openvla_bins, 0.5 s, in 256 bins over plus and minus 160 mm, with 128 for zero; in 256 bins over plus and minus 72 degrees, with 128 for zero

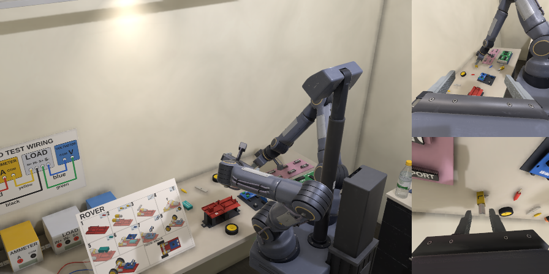R 239 156 2164, -52 52 68, -56 40 -73, 38. L 142 100 1595, 31 -9 95, 85 47 -23, 110. Base. Camera 1232, -1 -88 -47

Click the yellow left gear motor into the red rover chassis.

124 141 137 128 122 125 89 128 128 128 128 128 128 255 128 128 128
